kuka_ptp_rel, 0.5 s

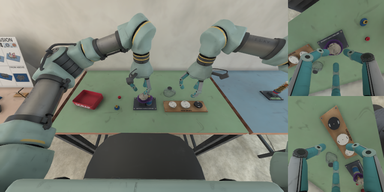R joints 107 47 -95 110 -114 115 84, 458 -235 110, 0 0 -100, -50 86 0, 61, tips 0 -39 146, 33 19 147, -33 19 147. L joints 94 14 -73 100 -134 136 131, 447 12 125, 0 0 -100, -7 100 0, 42, tips 0 31 147, 25 -14 147, -25 -14 146. Torso joints 261. Base. Head 0 48. Camera 105 -1 455, 66 1 -75, 1 -100 0

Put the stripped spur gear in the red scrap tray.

R: GRIP(61.1)
L: PTP_REL {A1 -5.23, A2 -0.64, A3 0.74, A4 1.16, A5 -5.49, A6 0.99, A7 15.41}
L: GRIP(59.6)
